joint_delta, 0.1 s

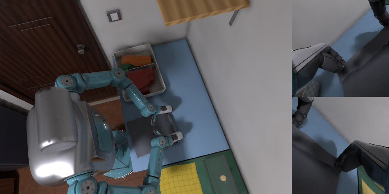R joints 51 28 -81 87 3 -59 81, 542 -119 840, 19 0 -98, 98 0 19, 3, tips 16 35 123, 17 54 125, 4 54 127. L joints 58 18 -92 80 6 -63 89, 544 60 838, 19 0 -98, -98 0 -19, 0, tips 15 -37 125, 21 -52 126, 6 -53 127. Torso joints 383. Base. Camera 363 -256 2044, 5 37 -93, 95 -32 -7

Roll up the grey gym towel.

R464508502523375497562497t502524490i503483493m501488494 L475509491527384478561499t503470487i498518492m499512493 B500500500
